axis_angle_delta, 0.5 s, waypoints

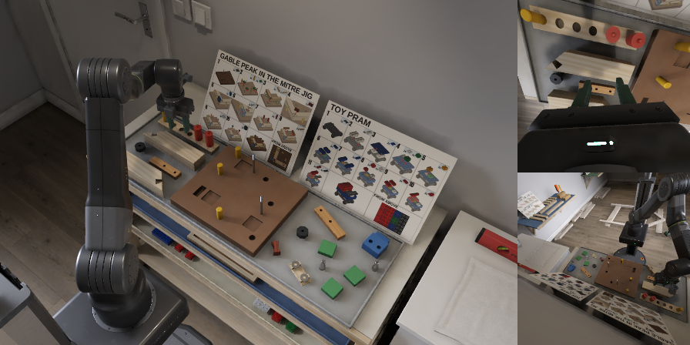R 586 280 148, 0 0 -100, 27 -96 0, 45. Base. Camera -173 -611 1226, 53 39 -75, 59 -80 0

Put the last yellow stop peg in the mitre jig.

position: 8.1 16.2 -3.6; rotation: -0.02 0.01 -1.00 15.9
base: 0.0 0.0 0.0
